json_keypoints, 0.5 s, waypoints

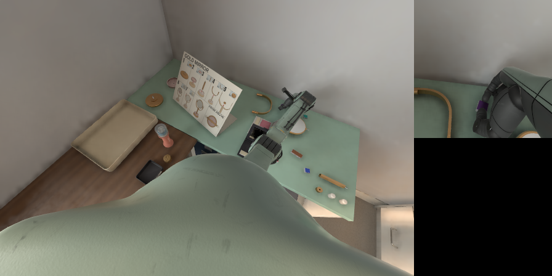R 779 -388 17, 22 24 -94, 74 -68 0, 9, tips 22 36 129, 24 74 131, 8 52 77, -13 50 69. Base. Camera 95 9 719, 47 7 -88, 15 -99 0
{"arm": {"points": [752.4, -417.2, 130.1, 768.7, -378.4, 16.8, 789.7, -397.7, 16.8], "thumb": [22.1, 35.6, 129.0], "index": [23.8, 74.0, 131.1], "middle": [8.2, 52.5, 76.9], "ring": [-13.4, 50.1, 68.8]}, "base": [0.0, 0.0, 0.000]}

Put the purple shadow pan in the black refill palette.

{"arm": {"points": [696.0, -392.1, 185.3, 728.3, -354.4, 75.6, 740.3, -370.4, 75.4], "thumb": [22.5, 41.3, 126.6], "index": [24.9, 68.9, 128.4], "middle": [8.2, 53.0, 76.3], "ring": [-13.4, 50.9, 67.7]}}
